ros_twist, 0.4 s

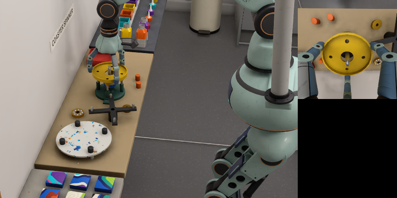R 503 118 896, 1 1 -100, 35 94 1, 121, tips 0 -70 148, 59 33 147, -59 34 147. Base. Camera -41 1542 1840, 22 -79 -57, -96 -28 2

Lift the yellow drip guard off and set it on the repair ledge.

twist: {linear: {x: -0.008, y: -0.045, z: 0.174}, angular: {x: 0.00, y: -0.01, z: 0.11}}
gripper: {position: 0.106}
thumb: {thumb_x: 0.000, thumb_y: 0.000, thumb_z: 0.000}
index: {index_x: 0.000, index_y: 0.000, index_z: 0.000}
middle: {middle_x: -0.003, middle_y: -0.001, middle_z: -0.001}
cmd_vel: {linear: {x: 0.000, y: 0.000}, angular: {z: 0.000}}
